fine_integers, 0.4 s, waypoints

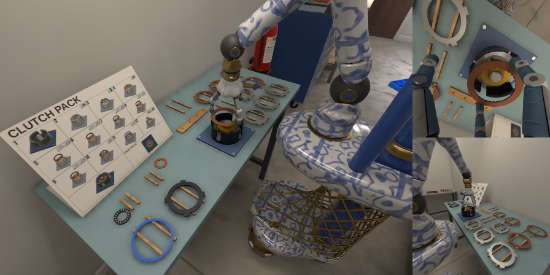R 401 180 104, 1 -9 -100, 1 100 -9, 133, tips 0 -88 144, 60 30 150, -60 31 150. Base. Camera 82 780 604, 42 -59 -69, -81 -58 0
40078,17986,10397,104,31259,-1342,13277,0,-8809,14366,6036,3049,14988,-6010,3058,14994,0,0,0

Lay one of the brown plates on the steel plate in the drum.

39084,18124,9324,14,31359,-1331,11744,0,-8838,14293,4546,2862,15189,-4511,2884,15190,29,-19,-3
